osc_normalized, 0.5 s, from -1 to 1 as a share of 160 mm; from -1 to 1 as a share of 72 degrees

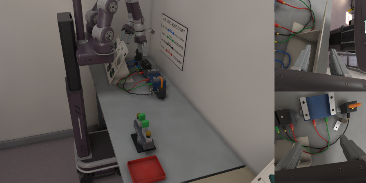R 351 -74 271, 12 -12 -99, 0 -99 12, 94. L 285 172 278, -44 -54 -71, -87 5 50, 47. Base. Camera -149 -1528 897, 26 81 -53, 96 -30 2

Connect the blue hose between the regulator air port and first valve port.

[0.000, 0.000, 0.000, 0.000, 0.000, 0.000, -0.99, -0.095, 0.024, -0.178, -0.002, 0.007, 0.000, 0.07, 0.000, 0.000, 0.000]
